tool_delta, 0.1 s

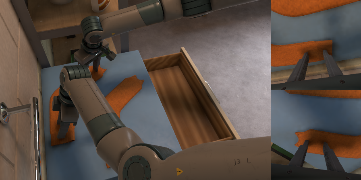R -187 727 667, -20 96 17, -67 0 -74, 45. L -257 726 401, -37 93 -9, 23 0 -97, 45. Base. Camera 1604, 0 79 62, 100 0 0

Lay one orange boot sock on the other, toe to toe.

R501504505500500501490 L502494504500500501490 B500500500
